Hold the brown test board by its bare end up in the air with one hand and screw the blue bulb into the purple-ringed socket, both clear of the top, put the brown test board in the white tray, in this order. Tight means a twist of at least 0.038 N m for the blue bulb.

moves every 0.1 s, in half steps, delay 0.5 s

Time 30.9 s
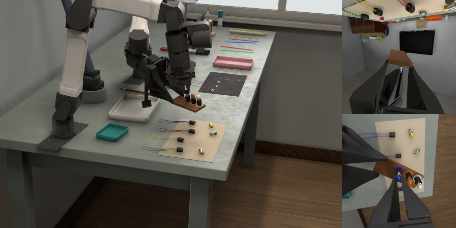C522 R516642641521597510591484461010 L506647646570518431572485568041

R509502505478396490500
R505504502473380488500
R501506497471374488500
R500504500471372488500
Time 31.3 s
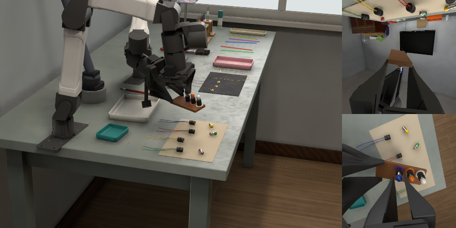C522 R515643641521597510591484462019 L506647646570518430572485568041

R501504502471372488500
R500504504471372488500
R499504503473372488500
R499504503473372488500
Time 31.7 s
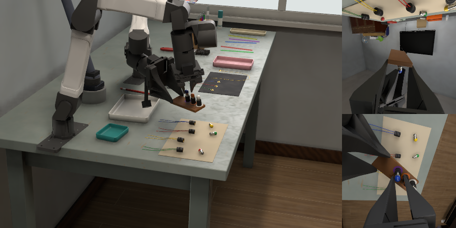C522 R516643641522597510593476528019 L506647646570518430572485568041

R499502503472374486500
R499498503470372485500
R499494503471372482500
R498490501471372482500
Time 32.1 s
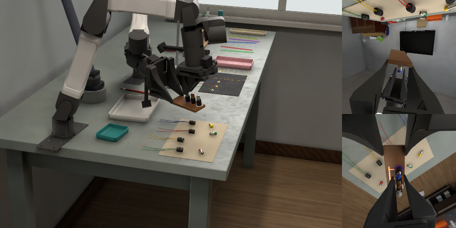C522 R516643641522597510536482591019 L506647646570518430572485568041

R496490502472378481500
R496490502476396484500
R499492503481422486500
R501494502490452491500
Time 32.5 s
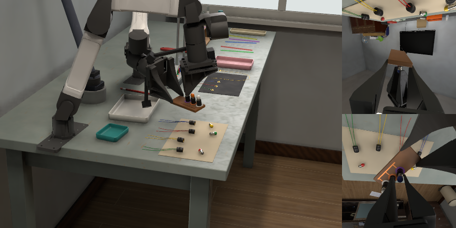C522 R516643642522597511471496596019 L506647646570518430572485568041

hold
hold
hold
R502502504503512501490
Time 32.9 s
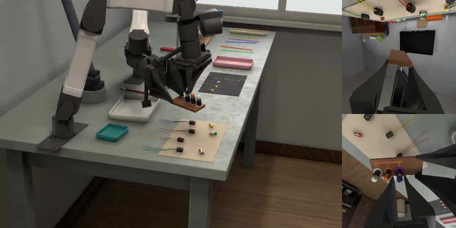C522 R515643642523597512418512556019 L506647646570518430572485568041

R504508505508532503500
R504508505515564509500
R506508504523594514500
R506506504527614517500
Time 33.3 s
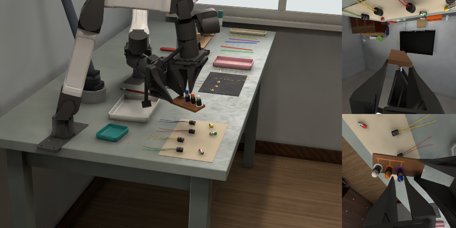C522 R516643642523597512415513551019 L506647646570518430572485568041

R506506504529622518500
R503510503529624518500
R503510501529626516500
R503502501530624513500
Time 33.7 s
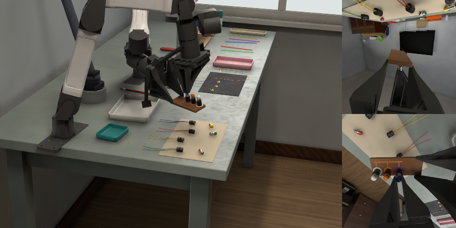C522 R515643642522597511435506576010 L506647646570518431572485568041

R504496498531624511500
R504492498531626511500
R504490498529626512500
R504490498529626512500
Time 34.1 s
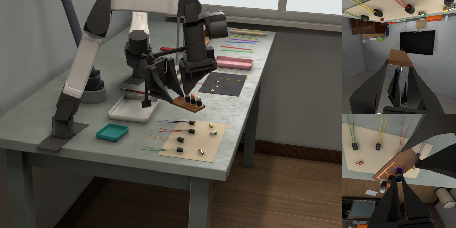C522 R515643642522597511502488599010 L506647646570518431572484568041

R503490497530624509500
R501490497530624509500
R501490497530624509500
R500492500528616510500
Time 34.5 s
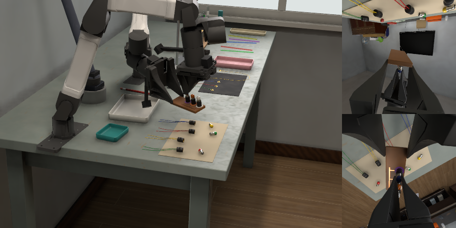C522 R516643642522597511575476561010 L506648646570519431572484568041

R499492503525602509500
R499492503518570506500
R500494500509532501509
R502498499499490498500
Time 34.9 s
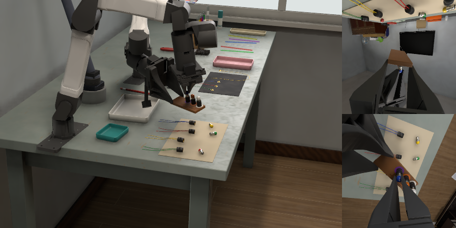C522 R516643641522597510597478500010 L506648646570519431572484568041

R504500498491458495500
R504500505483422492500
R507502506478396490500
R503504503473380488500
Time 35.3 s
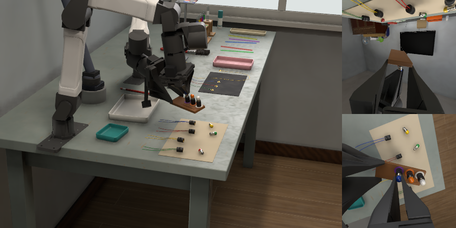C522 R516643641522597511588485455014 L506648646569519430572484568041

R502504499471376488500
R500504500471374488500
R502502504471372488500
R500504504471370488500
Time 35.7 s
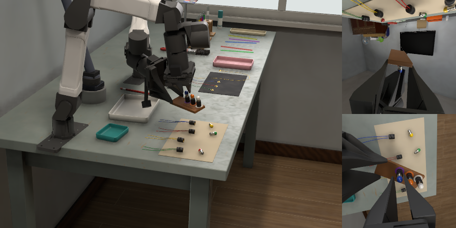C522 R516643642522597510597479492019 L506648646569519430572484568041

R500504504471372488500
R499504503473372488500
R500502500472372486500
R498498501471372484500
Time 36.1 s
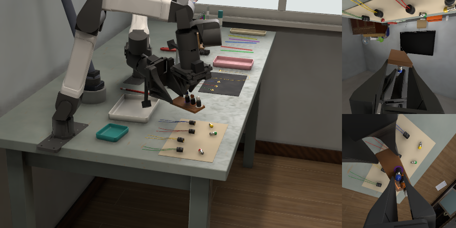C522 R516643642522597510574477563019 L506648646569519430572484568041

R499494503471372482500
R499492503471374482500
R496490502471378482500
R496490502476396484500
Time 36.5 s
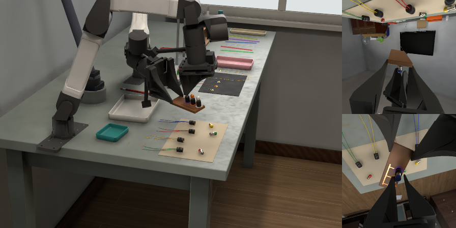C522 R515644642522597511498489599019 L506648646569519430572484568041

R498492501481420486500
R500494500490452491500
hold
hold
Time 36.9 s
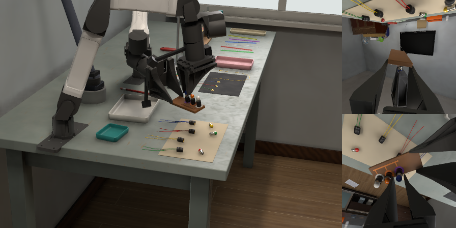C522 R515643642522597511431507573019 L506648646569519430572484568041

R499496503498496496500
hold
R499498503499500498490
R504504505504512500500
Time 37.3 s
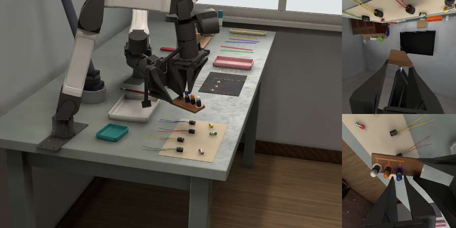C522 R515643642522597512415513551019 L506648646569519430572484568041

R509510505511530504500
R506512504517564510500
R504510505524594516500
R504508505529614518500
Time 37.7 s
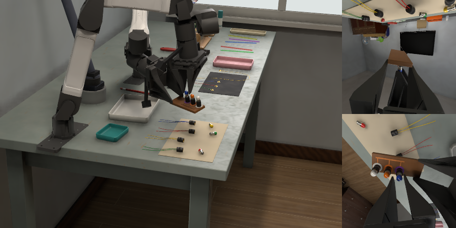C522 R515643642522597512415513551010 L506648646569519430572484568041

R503508503530622520500
R502512504530624520500
R501512502530626520500
R501504502531626517500
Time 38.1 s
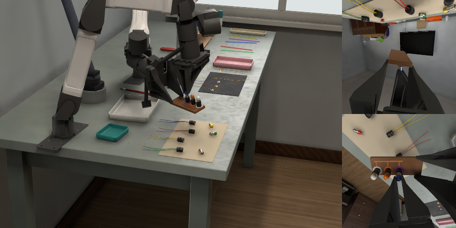C522 R515644642522597512434506575010 L506648646570519431572484568041

R501498502532626514500
R501496502532624513500
R501494502530626513500
R501494502532624513500
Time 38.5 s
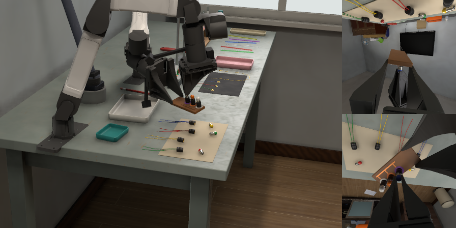C522 R516644642523597512511485598010 L506648646569519431572484568041

R503494501532626513500
R501494502532624513500
R501494502532624513500
R502494504529616512500
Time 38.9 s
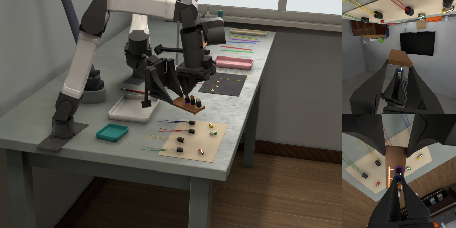C522 R516644641523597511568476569010 L506648646569519431572483567041

R501494506526602510500
R500496504518568506500
R502496504509532501509
R503498501499490498500
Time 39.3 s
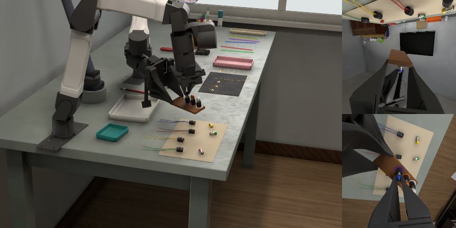C522 R516644641523597511597477500010 L506648646570519431572483568041

R504502498492458497500
R506502504485422491500
R507502506479396487500
R503502503474380485500
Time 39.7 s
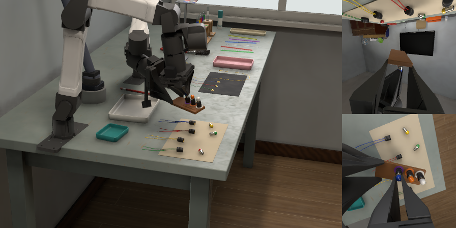C522 R516643641522597511588485454010 L506648646570519431572483568041

R502504499470376487500
R500504500470374487500
R499504503471372488500
R500504504473372488500
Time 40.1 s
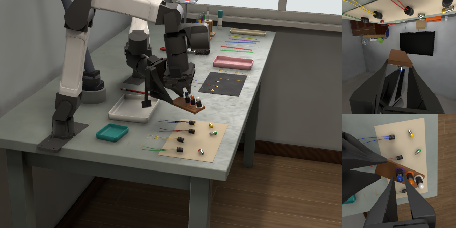C522 R516644642522597511597479492019 L506648646570519431572483568041

R500502504472372486500
R499502503472372486500
R498502501470372487500
R498498501471372484500
